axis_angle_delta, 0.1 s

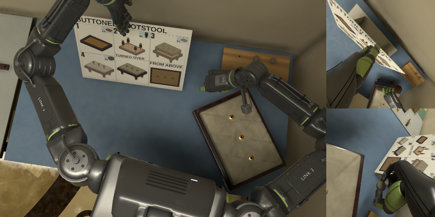R 423 -75 166, 12 -9 -99, -29 95 -12, 10, tips 18 30 106, 18 65 108, 6 45 63, -10 43 56, -22 42 51. L 515 204 391, 13 -88 -46, 1 -46 89, 30, tips 55 -104 75, 27 -144 97, 4 -154 102, -18 -145 98, -40 -123 85. Base. Camera 113 21 1236, 17 6 -98, 31 -95 0

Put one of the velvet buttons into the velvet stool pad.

right position: -0.8 -0.9 0.3; rotation: -0.04 0.11 0.99 9.6; gripper: 0.0; thumb: 0.0 0.5 -0.2; index: 0.1 -0.5 -0.2; middle: 0.0 0.0 0.1; ring: 0.0 0.0 0.0; little: 0.0 0.0 0.0
left position: 0.0 0.0 0.0; gripper: 3.0; thumb: 0.0 0.0 0.0; index: 0.0 0.0 0.0; middle: 0.0 0.0 0.0; ring: 0.0 0.0 0.0
base: 0.0 0.0 0.0
